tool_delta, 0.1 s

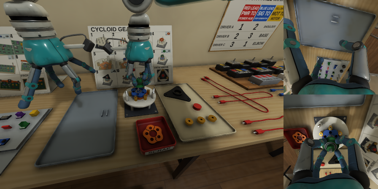R -9 168 297, -1 100 0, 61 0 79, 33, tips 0 -23 122, 25 0 123, 0 24 122, -24 0 123. L -215 155 232, -1 100 0, 91 1 -42, 62, tips 0 37 123, 96 0 108, 0 -38 123, -95 0 110. Base. Head -10 38. Camera 286, 0 62 79, 100 0 0

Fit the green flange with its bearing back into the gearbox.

R501501504500500501485t500510495i483500492m500484492r517500492 L500500500500500500499t500500500i500500500m500500500r498500498 B500500500
